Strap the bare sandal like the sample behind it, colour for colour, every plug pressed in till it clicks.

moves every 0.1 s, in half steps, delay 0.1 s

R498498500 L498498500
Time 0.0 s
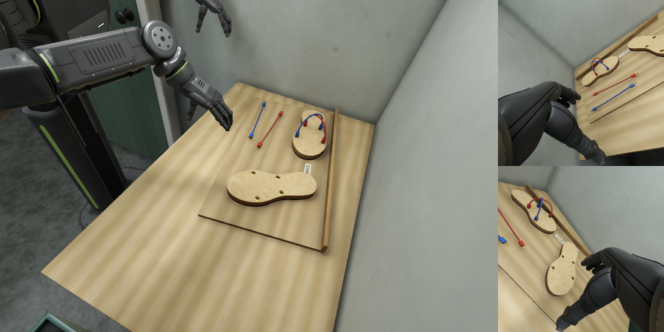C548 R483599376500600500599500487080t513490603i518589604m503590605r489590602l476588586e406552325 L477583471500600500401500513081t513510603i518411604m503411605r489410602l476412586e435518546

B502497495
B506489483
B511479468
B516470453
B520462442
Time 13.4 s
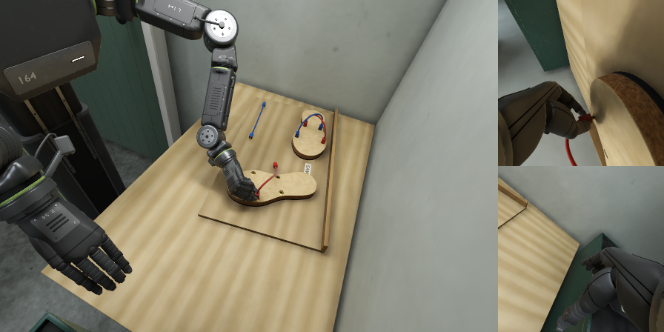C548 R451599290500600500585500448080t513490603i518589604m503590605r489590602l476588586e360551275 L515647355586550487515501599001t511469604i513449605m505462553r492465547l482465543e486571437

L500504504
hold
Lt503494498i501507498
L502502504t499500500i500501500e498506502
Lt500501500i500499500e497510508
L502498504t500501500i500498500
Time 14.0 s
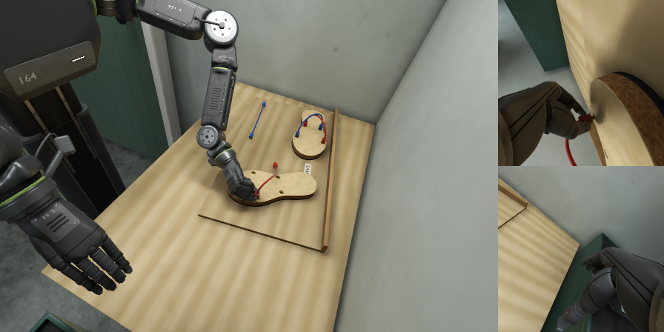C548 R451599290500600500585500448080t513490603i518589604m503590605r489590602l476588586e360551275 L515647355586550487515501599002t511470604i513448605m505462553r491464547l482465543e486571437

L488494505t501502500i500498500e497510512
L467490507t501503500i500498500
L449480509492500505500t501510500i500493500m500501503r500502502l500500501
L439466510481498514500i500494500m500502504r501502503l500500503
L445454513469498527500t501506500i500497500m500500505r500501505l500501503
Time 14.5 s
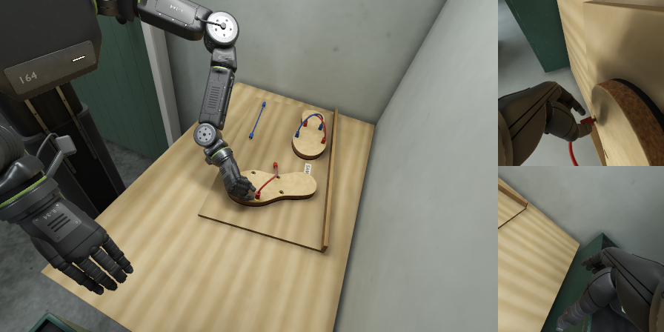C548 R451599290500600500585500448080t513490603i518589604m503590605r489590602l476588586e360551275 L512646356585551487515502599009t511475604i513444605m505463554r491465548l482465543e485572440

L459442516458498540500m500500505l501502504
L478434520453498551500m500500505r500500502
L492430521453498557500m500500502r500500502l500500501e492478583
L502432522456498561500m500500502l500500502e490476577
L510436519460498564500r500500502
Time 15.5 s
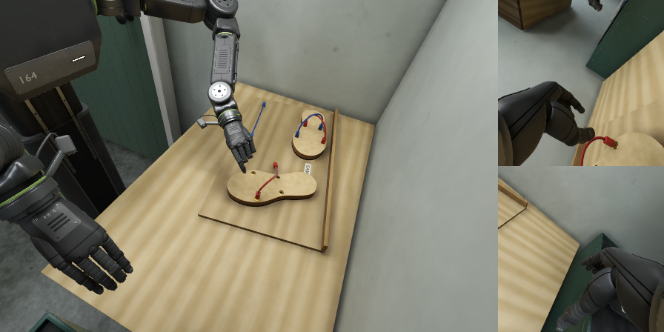C548 R451599290500600500585500448080t513490603i518589604m503590605r489590602l476588586e360551275 L506624361532584457483550585016t512481604i513440605m505464562r492466555l482467550e483564467

L529484505495480573500e514448475
L530498501497476573500e515454464
L532510499501474572500
L534530495503470570500
L535550490505468568500
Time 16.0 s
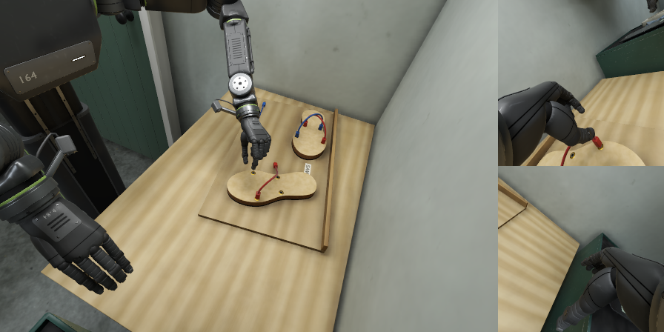C548 R451599290500600500585500448080t513490603i518589604m503590605r489590602l476588586e360551275 L510622362492589455449535578016t512481604i513440605m505464562r492466556l482467550e485554462

L534572483504466562500
L534592479504468556500e504576437
L528596477502474542500e496592444
L520584482503482526500e490590459
L511560489e489566471
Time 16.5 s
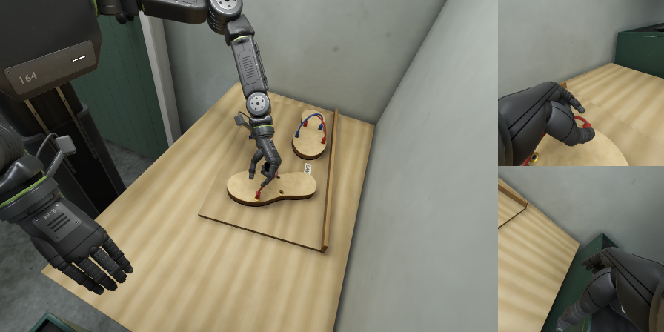C548 R451599290500600500585500448080t513490603i518589604m503590605r489590602l476588586e360551275 L517637358464580453424505565016t512481604i513440605m505464562r492466556l482467550e487563450

L504534496
L500514500500498500500
hold
hold
hold
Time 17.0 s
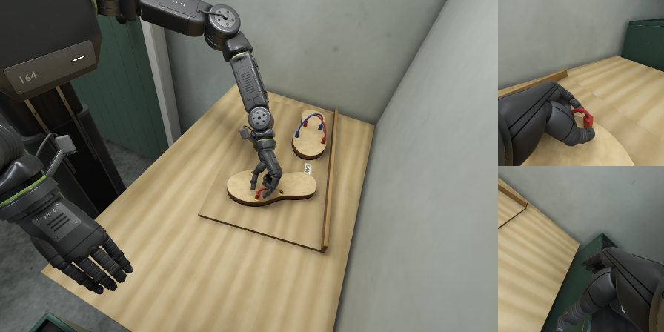C548 R451599290500600500585500448080t513490603i518589604m503590605r489590602l476588586e360551275 L518645356462579452421500562016t512481604i513440605m505464562r492466556l482467550e485571447

hold
Lm500499501
L496498500
L496496498
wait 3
Lm500501500
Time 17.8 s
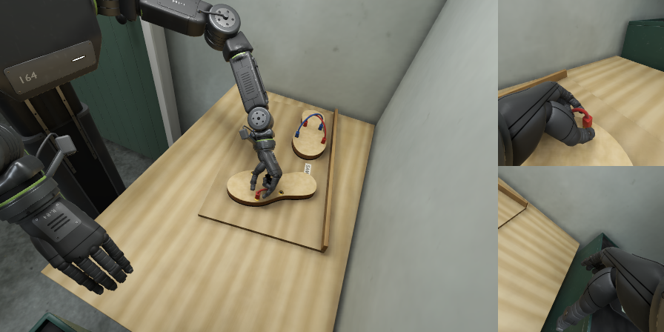C548 R451599290500600500585500448080t513490603i518589604m503590605r489590602l476588586e360551275 L518645356462579452421500562017t512481604i513440605m505463563r492466556l482467550e486571447

hold
Lt500497500i499502500
L498500498t500495500i499505500
L495502494i500505500
Lt500496500i500506500
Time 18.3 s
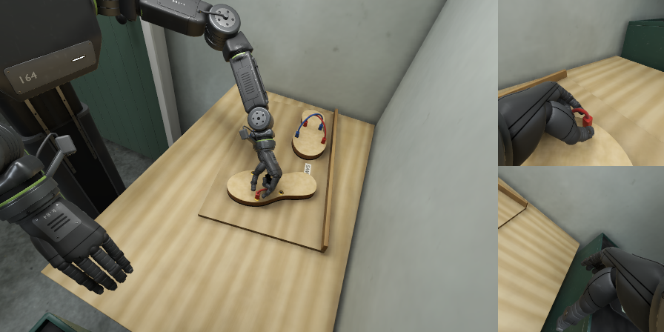C548 R451599290500600500585500448080t513490603i518589604m503590605r489590602l476588586e360551275 L518645356462579452421500562011t512477604i512443605m505464563r492466556l482467550e486571447

L496500496t500496500i501505500
Lt500496500i501505500
Lt501500500i501506500
Lt500497499i500504499m500500499
Lt500490498i501510497m500500498r500500498l500500499
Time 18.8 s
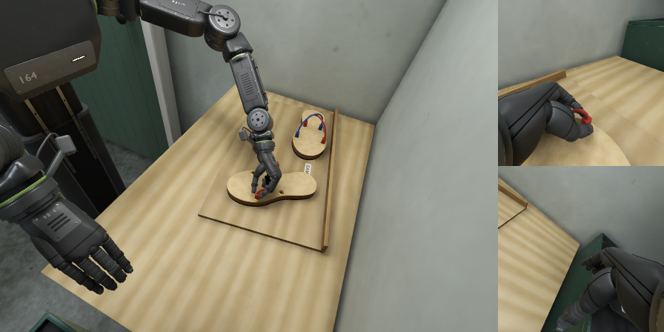C548 R451599290500600500585500448080t513490603i518589604m503590605r489590602l476588586e360551275 L518645355462579452421500562006t513475605i513449606m505464563r492466556l482467550e486571446

Lt501485496i502514495m500500497l500500498
Lt501484495i502514494r500500497l501500498
Lm500500497l501499498
Lr500500498l501499498
Lm500500497r500500498l500500498
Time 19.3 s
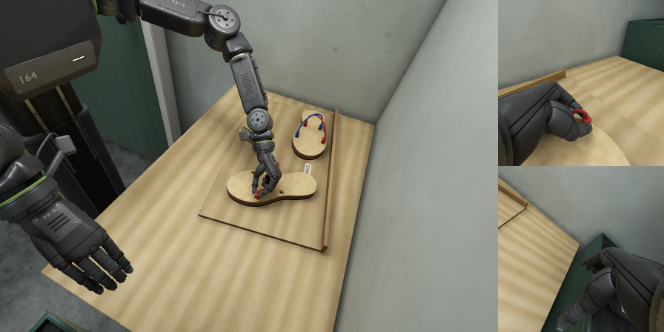C548 R451599290500600500585500448080t513490603i518589604m503590605r489590602l476588586e360551275 L518645355462579452421500562003t512472604i513450605m505464559r492466552l482466547e486571446

Lt501490497i501510497r500500498l500500498
L498498500t501494498i501507498m500500497r500500498l500500498
Lr500499498
L498500502496500502500t501489497i502512496m500499499
L500502504491500509500t502483494i503517493m500499499l500499499e485546514
L501508508487500511500t502482494i503518493m500499499r500499499
L503514508m500500498l500499499
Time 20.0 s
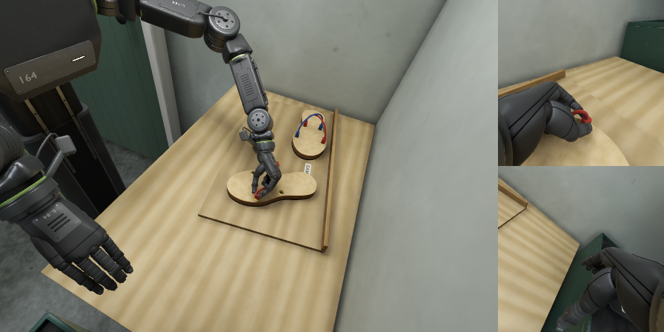C548 R451599290500600500585500448080t513490603i518589604m503590605r489590602l476588586e360551275 L518645355461577450421500562003t512472604i513451605m506463555r492465549l482466544e485573447

L501520506t503479492i504521491r500499499
L500524502t503475489i505524488m500500499r499499499l500500499
L498524500t503472487i505526486
L498524500t503469485i506529483
L496516500t503467482i507532480r500500499
